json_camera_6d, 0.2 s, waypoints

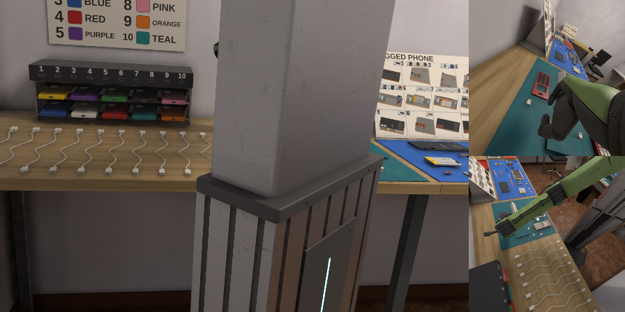R 83 -123 1322, -4 92 39, 100 4 0, 12, tips 17 28 106, 18 67 108, 7 44 74, -10 40 66. Base. Camera 355, 7 -95 -31
{"arm": {"position": [0.083, -0.123, 1.322], "rotation": [0.012, -0.385, 0.923, 0.999, 0.037, 0.003], "gripper": 0.012, "thumb": [0.017, 0.028, 0.106], "index": [0.018, 0.067, 0.108], "middle": [0.007, 0.044, 0.074], "ring": [-0.010, 0.040, 0.066]}, "base": [0.000, 0.000, 0.000]}

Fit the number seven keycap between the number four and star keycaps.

{"arm": {"position": [0.113, -0.133, 1.345], "rotation": [-0.103, -0.376, 0.921, 0.994, -0.009, 0.108], "gripper": 0.013, "thumb": [0.017, 0.028, 0.106], "index": [0.017, 0.067, 0.108], "middle": [0.007, 0.044, 0.074], "ring": [-0.010, 0.040, 0.065]}, "base": [0.000, 0.000, -0.001]}
